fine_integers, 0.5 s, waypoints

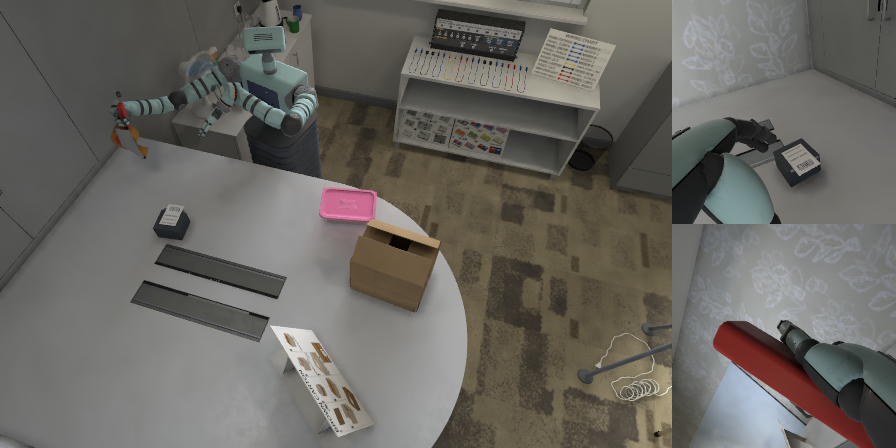R 621 -237 1494, -23 94 27, 97 20 12, 0, tips 56 80 66, 18 39 70, 4 39 64. L 443 -14 1415, 19 -54 -82, -96 -27 -5, 81, tips 12 22 97, 18 -100 98, 4 -101 98. Base. Camera 1361 1262 2758, -48 -32 -82, -53 85 -2
62136,-23671,149427,-8000,-11529,-12320,0,5561,8034,6591,1817,3916,6968,397,3935,6397,44338,-1382,141456,21574,-16588,7191,8060,1240,2225,9705,1759,-9981,9752,370,-10114,9846,0,0,0

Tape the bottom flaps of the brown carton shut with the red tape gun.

62185,-23843,149374,-8058,-11624,-12293,0,5398,8040,6712,1818,3733,6478,402,3896,5926,44435,-1573,141431,21577,-16590,7197,8060,1245,2235,9701,1751,-9949,9727,377,-10142,9874,-586,828,-73
